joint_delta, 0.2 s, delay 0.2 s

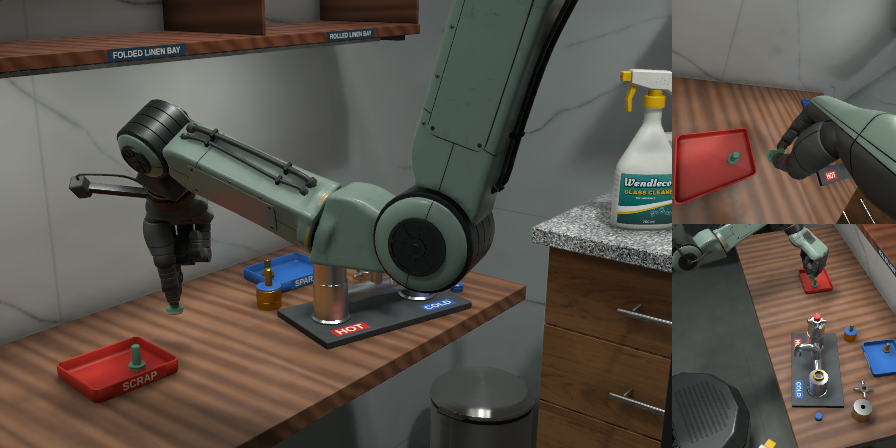R joints -3 8 100 -33 -90 58, 587 -74 116, -1 -1 -100, 50 -87 0, 0, tips 20 42 148, 22 67 150, 8 54 76, -14 52 67. Torso joints 758. Camera -122 720 517, 48 -83 -29, -87 -49 -1

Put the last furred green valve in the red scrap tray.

R421552368487537595500t502511497i502488496m500500500r500500500
